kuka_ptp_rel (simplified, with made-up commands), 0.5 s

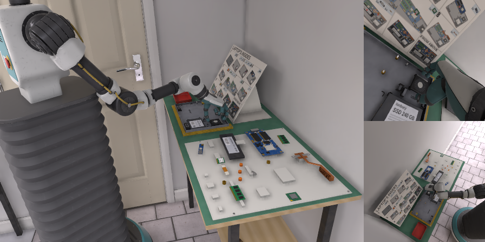R joints 29 -2 63 -24 -60 36, 599 -266 34, 0 -2 -100, 87 -50 1, 56, tips 15 12 124, 24 82 126, 6 83 126, -10 40 66, -21 39 59. Torso joints 436. Base. Camera -256 -1098 642, 55 70 -46, 76 -65 -7

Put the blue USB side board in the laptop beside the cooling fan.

PTP_REL {A1 0.81, A2 0.16, A3 5.26, A4 2.41, A5 -6.01, A6 -2.67}
GRIP(56.1)
